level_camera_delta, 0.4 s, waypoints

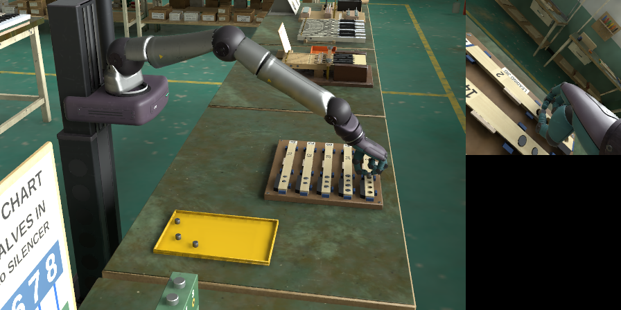R 393 764 1486, 0 100 0, 100 0 1, 2, tips 17 34 106, 19 57 108, 6 45 63, -10 43 56, -22 42 51. Base. Camera 1621, 0 42 91, 100 0 0

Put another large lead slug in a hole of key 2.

R501506502500500500498t500506498i501492495r500500500l500500500
